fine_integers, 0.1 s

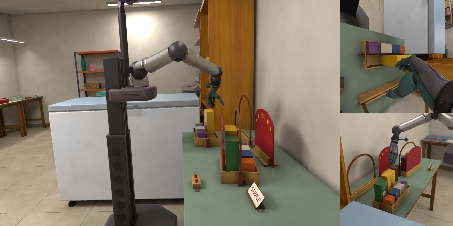R 558 103 275, 46 7 -88, -68 67 -31, 78, tips 15 1 125, 21 93 126, 4 93 125, -13 94 121, -28 95 107. Base. Camera 386 -1546 523, -9 98 -17, 100 8 -5
55791,10344,27474,-11053,24291,-1878,7752,1508,66,12459,2103,9296,12584,367,9338,12545,-1279,9399,12140,-2807,9507,10703,0,0,0

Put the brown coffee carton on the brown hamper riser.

56909,7533,27392,-8604,24852,-1147,7779,1513,61,12459,2100,9316,12582,372,9384,12605,-1276,9418,12139,-2816,9522,10698,3,7,-1
